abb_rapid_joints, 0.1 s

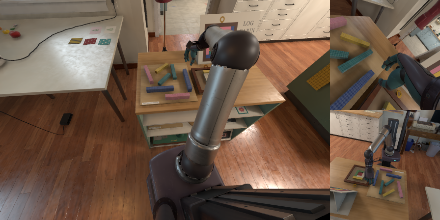R joints 32 32 6 74 26 45 -50, 634 -213 89, 0 0 -100, 99 15 0, 33, tips 15 23 124, 24 71 126, 7 71 125, -10 40 66, -21 39 60. Torso joints 406. Base. Camera 10 133 559, 53 -15 -83, -28 -96 0
MoveAbsJ [31.6,32.5,5.8,74.2,25.5,45.2,-49.7], vmax, fine, tool0;
g_MoveTo 32.9;
Set_thumb [15.0,22.7,124.2];
Set_index [23.8,70.7,125.7];
Set_middle [6.5,70.5,125.3];
Set_ring [-9.8,40.2,66.2];
Set_little [-21.0,39.1,59.8];
Set_torso [405.9];
Set_base [0.0,0.0,0.0];

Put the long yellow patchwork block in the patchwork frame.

MoveAbsJ [26.6,34.5,8.3,71.2,24.0,46.9,-50.2], vmax, fine, tool0;
g_MoveTo 33.0;
Set_thumb [15.2,23.3,124.2];
Set_index [23.8,70.3,125.7];
Set_middle [6.5,70.2,125.2];
Set_little [-21.2,39.2,59.6];
